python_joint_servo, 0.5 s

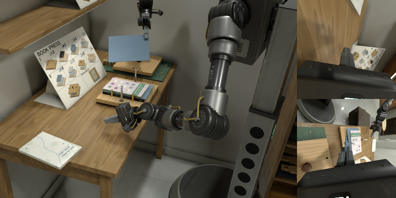R joints 91 8 -117 44 -67 64 -74, 589 -92 239, -41 57 -71, -26 68 69, 4. L joints -23 44 -19 109 26 -27 125, 440 459 61, 88 17 -44, 45 0 89, 0. Torso joints 826. Base. Camera -248 1366 854, 41 -75 -51, -86 -51 6
right.servo_j([1.583, 0.142, -2.044, 0.760, -1.174, 1.117, -1.292])
right.gripper.move(0.004)
left.servo_j([-0.400, 0.773, -0.337, 1.898, 0.461, -0.464, 2.183])
left.gripper.move(0.000)
torso.move(0.826)
base.move(0.000, 0.000, 0.000)

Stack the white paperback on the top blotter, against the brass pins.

right.servo_j([1.354, 0.085, -1.816, 0.723, -1.116, 1.216, -1.248])
right.gripper.move(0.000)
left.servo_j([-0.257, 0.960, -0.244, 1.610, 0.075, -0.377, 2.565])
torso.move(0.825)
